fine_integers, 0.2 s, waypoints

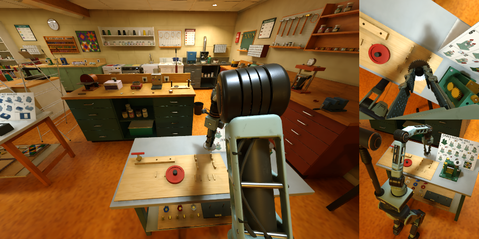R 541 13 193, 0 1 -100, 80 -60 -1, 27. Base. Camera 9 143 677, 84 8 -54, 9 -100 0
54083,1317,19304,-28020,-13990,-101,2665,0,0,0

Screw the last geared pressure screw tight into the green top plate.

54357,-8075,21959,-23504,-20758,-40,1884,-60,1,0
